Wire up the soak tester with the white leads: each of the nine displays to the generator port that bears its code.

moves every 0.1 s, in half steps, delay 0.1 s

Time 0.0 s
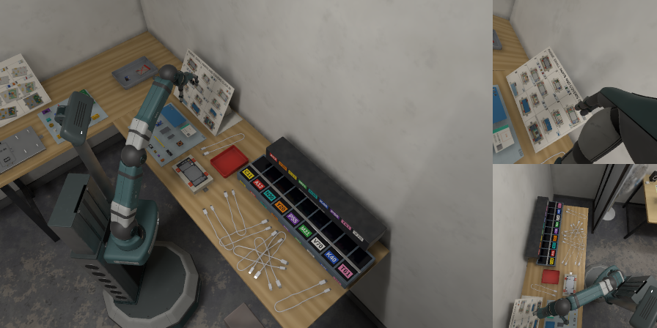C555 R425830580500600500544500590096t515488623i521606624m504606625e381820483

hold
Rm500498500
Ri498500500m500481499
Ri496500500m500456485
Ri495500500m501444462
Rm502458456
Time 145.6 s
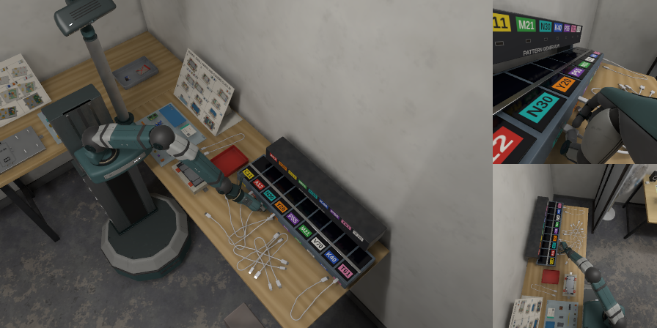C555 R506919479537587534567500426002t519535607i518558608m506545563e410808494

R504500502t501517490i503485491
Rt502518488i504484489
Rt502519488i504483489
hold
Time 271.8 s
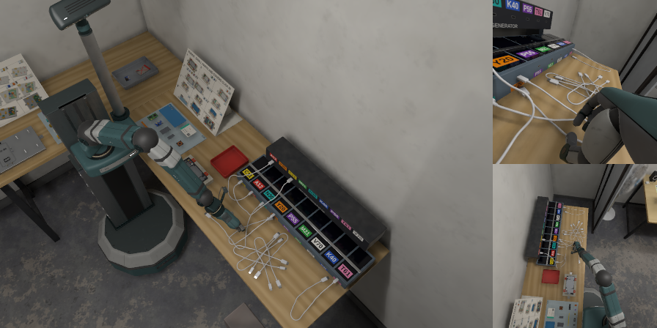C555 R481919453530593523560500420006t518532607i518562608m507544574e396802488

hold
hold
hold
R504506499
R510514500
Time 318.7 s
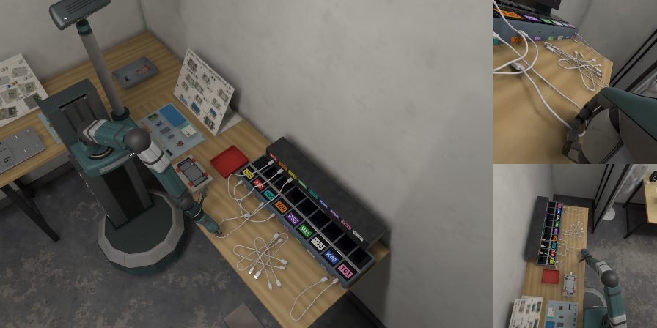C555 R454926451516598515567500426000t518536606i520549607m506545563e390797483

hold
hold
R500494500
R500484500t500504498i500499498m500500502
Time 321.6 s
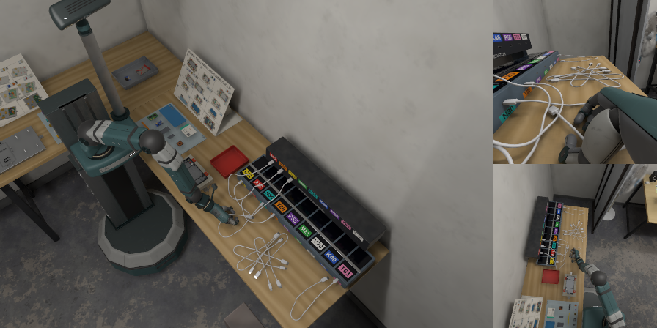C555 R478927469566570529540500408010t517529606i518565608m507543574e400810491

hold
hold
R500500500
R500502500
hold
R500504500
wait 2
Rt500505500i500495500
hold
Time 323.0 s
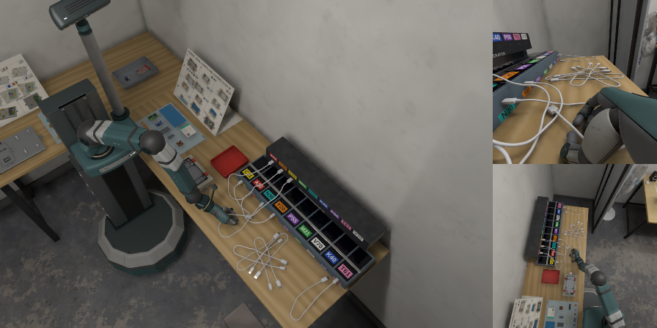C555 R478927469566569529540500408002t518534606i518559608m507543574e400811491

Rt499496500i500495500
Ri500495500
hold
Ri501496500
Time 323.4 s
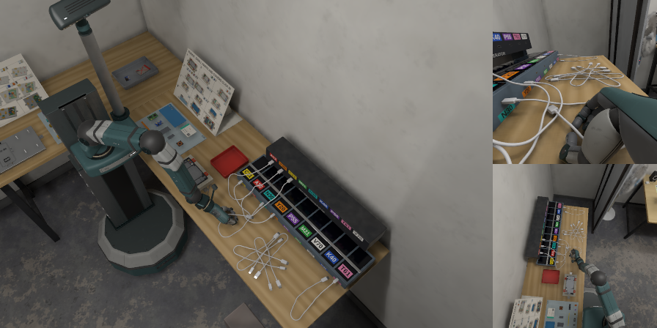C555 R478927469566570529540500408002t518531606i519553608m507543574e400811491

Ri501496499
Rt500501500i500499499
Rt500505499i500497498m500500498
Rt501508498i501495497m500500497
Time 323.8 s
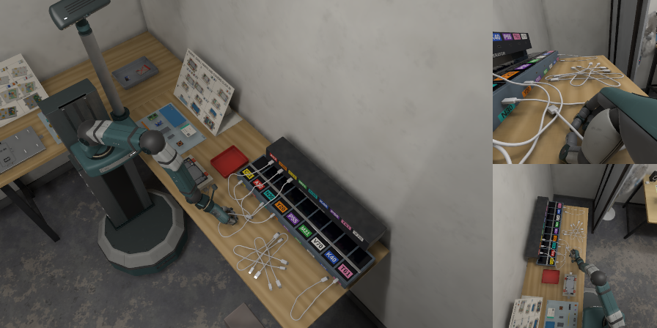C555 R478927469566570529540500408000t518531606i520550607m507543574e400811491

Ri501494497
Rt500506498i501494497m500500497
Rt500506498m500500497
Rt500507498i500494497m500500497
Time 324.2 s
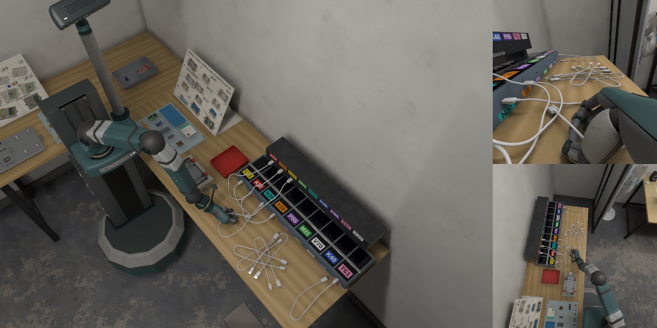C555 R478927469566570529540500408000t518536605i520547606m506544571e400811491

Ri501494496m500500497
Rm500500497
Rm500500497
Rm500500497
R500500500m500500497
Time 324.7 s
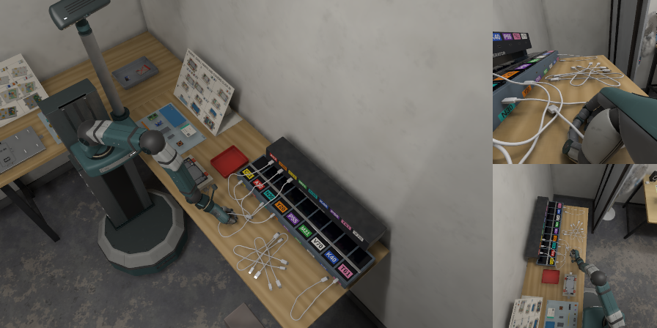C555 R478927469566570529540500408000t518537606i520547607m506544567e400811491

R499496498
R493488498500500503500m500501498
R483476495497498505500
R473470489495498509500t500505498i501496497
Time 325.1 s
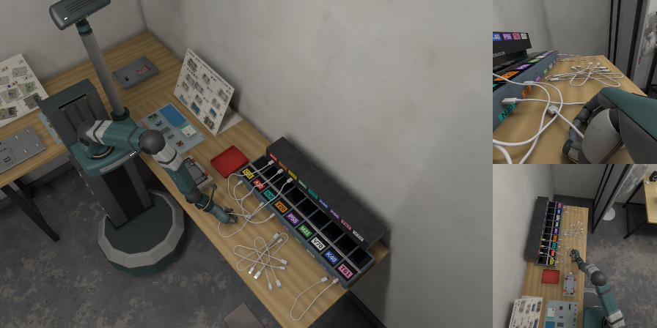C555 R477926469565570529540500408000t518537606i520547607m506544564e400809491

R463472484493498514500t500503499i500497498
R457482479493496516500m500500501
R450494474491496520500i501496498
R448504471491494520500t501504498i501496497
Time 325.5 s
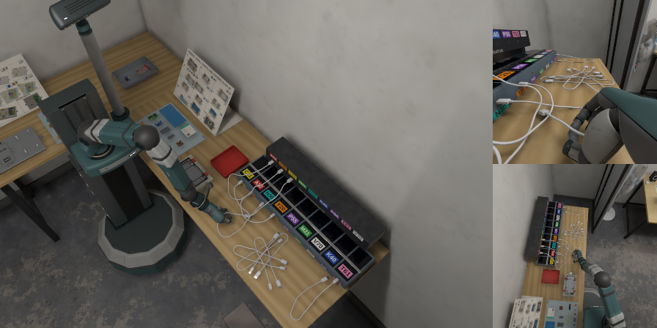C555 R470921465559577527542500409000t518537606i520547607m506545563e396801490

R450508471491494520500t501505498i501495497m500500499
R460510473492494519500t501506497i501494496m500500499
R470514476493492516500t501507497
R478516479493492514500t501504498i501496497
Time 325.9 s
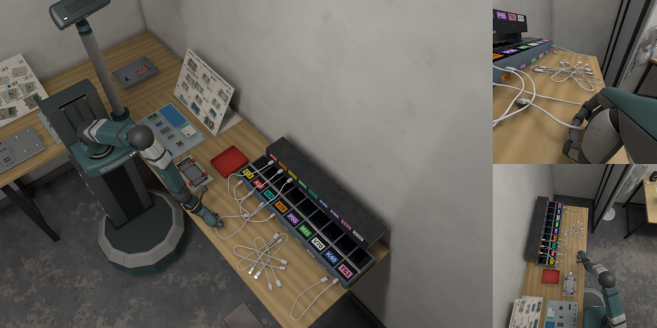C555 R460923459546586523545500411000t518537606i520547607m507545563e392797486

R483514483495494509500t500505498i501495497
R490508490498496507500t500506497i501494496
Rt501507497
R497500497i501494495
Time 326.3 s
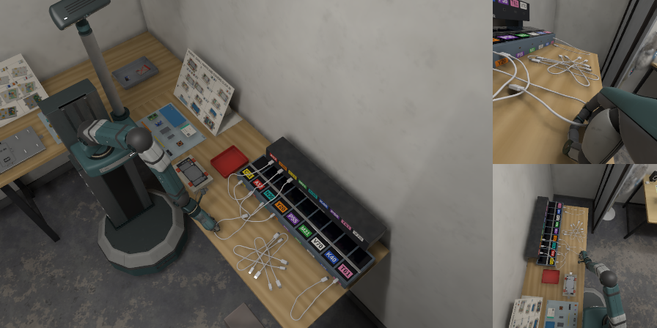C555 R456926456538590522549500413000t517537606i520547607m507545563e392798484

R499500498500500500500
hold
R500500500
hold
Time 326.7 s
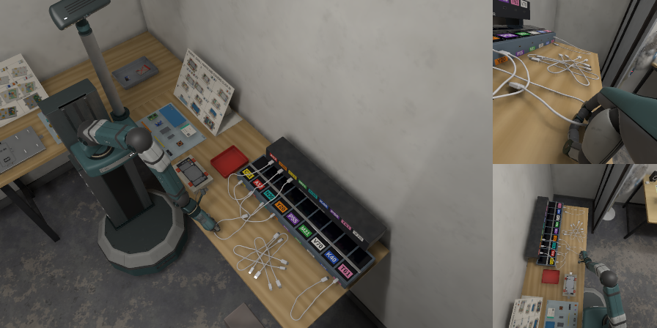C555 R455926456538590522549500413000t517537606i520547607m507545563e391798484

R500496500
R503488503500498500500
R506476508498496501500
R510462512498494504500
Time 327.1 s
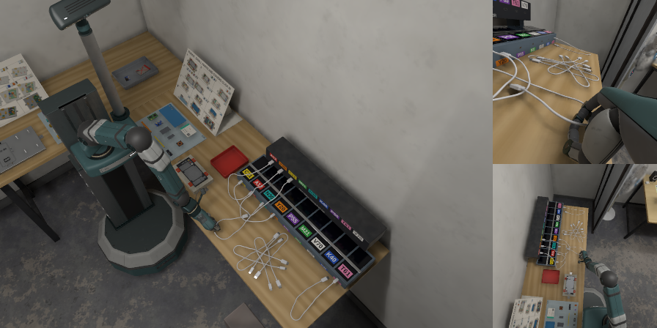C555 R456924456538590522550500413000t517537606i520547607m507545563e391797484

R513450515498492504500
R512444518497490505500
R512442518497490505500
R512444518497490505500
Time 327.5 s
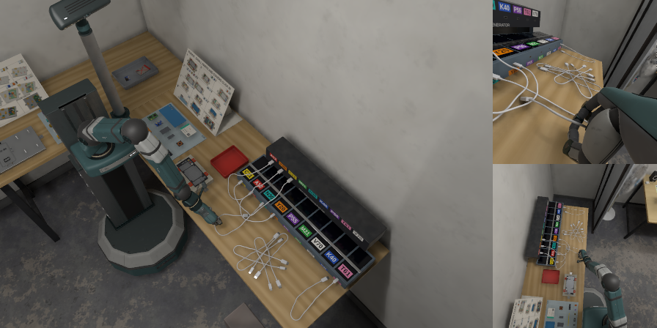C555 R458914459533592522555500416000t517537606i520547607m507545563e389789488

R504450517495488507500
R490458513490484510500
R475468510489480514500
R464480506487478516500
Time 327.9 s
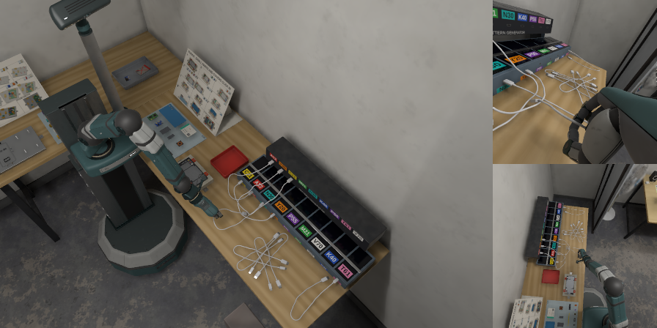C555 R457905462526594520563499422000t517537606i520547607m507545563e384781492

R464488504489482514500
R473492502492486512500
R484496500495492507500
R493498501
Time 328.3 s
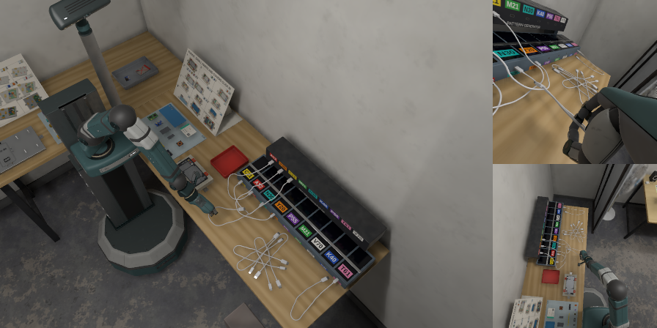C555 R450902463514598515572500431000t517537606i520547607m507545563e380776493

hold
hold
hold
hold
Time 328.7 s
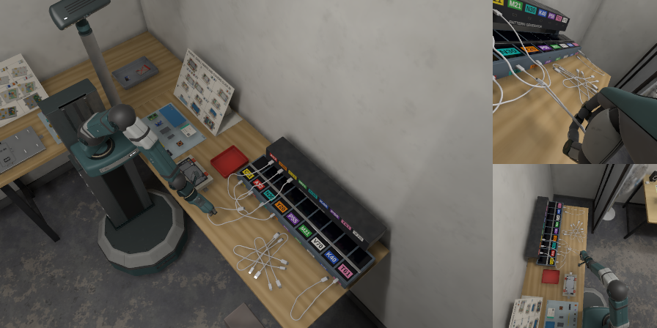C555 R450902463514598515572500431000t517537606i520547607m507545563e380775493

R503510497
R506520495502504499500
R510538490505508496500
R513552487505510493500
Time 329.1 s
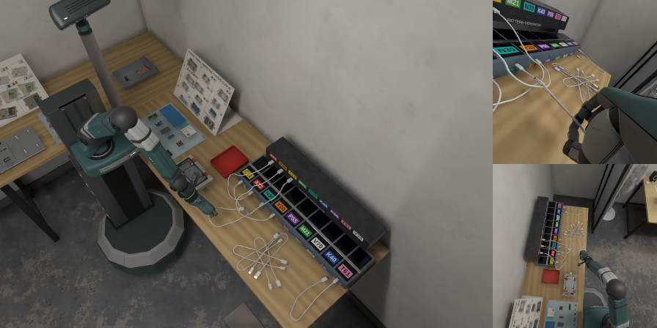C555 R451905462515598516571500430000t517537606i520547607m507545563e381777493

R516558485505510493500
R514558486505510493500
R511552486505510493500
R508546488505512493500
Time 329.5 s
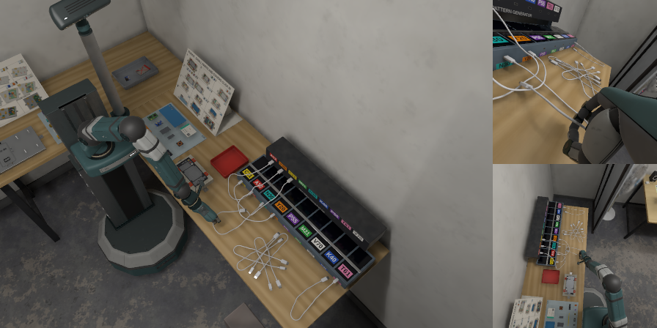C555 R454917459520596518566500425000t517537606i520547607m507545563e387787489

R505540491505510493500
R504536492505510493500
R502528493503508495500
R503518495502504496500
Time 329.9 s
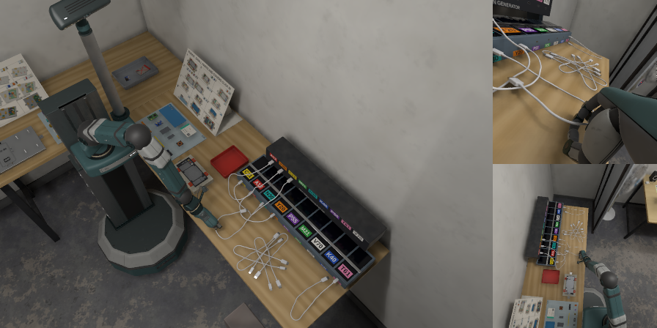C555 R456925458526594520560501420000t517537606i520547607m507545563e391796485

R502508499500502497500
R500502500
hold
hold
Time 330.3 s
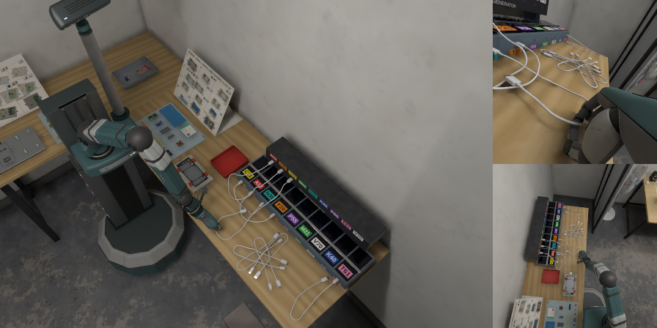C555 R456926457528594520559500419000t517537606i520547607m507545563e392797485

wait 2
Rt501501500i500500498m500499502
Rt500495499i498513501m500499506
Rt499486501i497522502m500497509
Ri497519501m500499508
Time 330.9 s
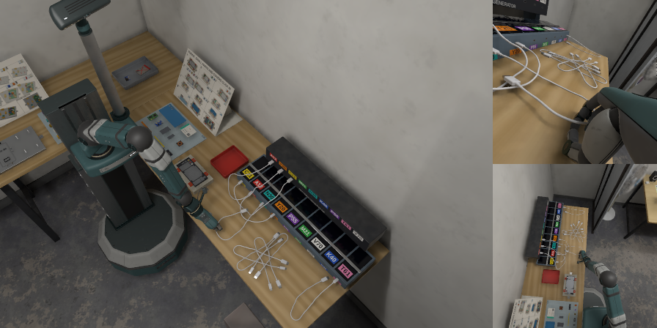C555 R456926457528594520559500419003t517533605i519559608m507543568e392797485

Rt499490502i498513500m500500506
Rt500496500
hold
hold
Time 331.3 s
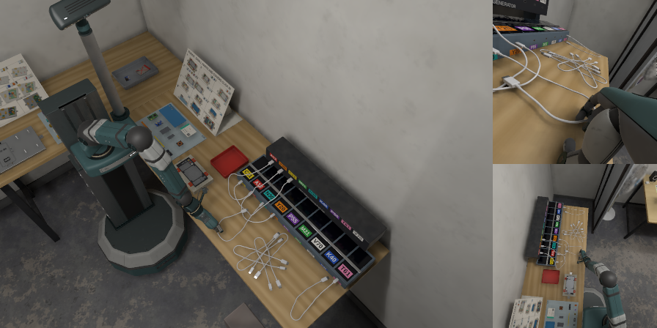C555 R456926457528594520559500419019t517523607i517571608m507543574e392797485

Rt500499500
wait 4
R500498500
R499494498
R499486498502502499500
R502474499503504497500
